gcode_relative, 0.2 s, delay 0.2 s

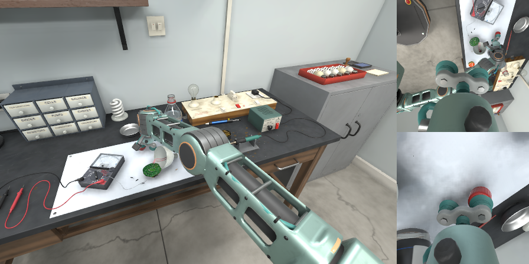R 786 -34 17, 34 12 -93, 36 90 24, 0. L 511 201 438, 13 -32 -94, 91 -33 24, 40. Camera 132 -31 550, 75 -28 -59, -35 -94 0

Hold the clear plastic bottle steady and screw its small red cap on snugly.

T1 G91 G1 X-0.7 Y-0.3 Z-0.1
